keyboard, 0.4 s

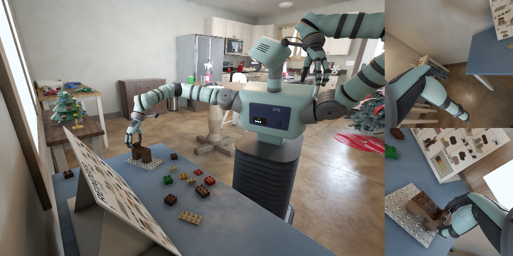R -268 369 786, 4 99 10, -50 11 -86, 38, tips 12 14 105, 20 65 105, 5 65 105. L 392 58 617, 0 100 0, 2 0 100, 81, tips 13 10 103, 18 -89 104, 3 -90 105. Base. Camera 1194, 0 34 94, 100 0 0

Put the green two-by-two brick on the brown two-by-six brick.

R> d19 r22 s19 k1 e3 z4 thumb 0 -2 0 index 0 2 0 middle 0 2 0
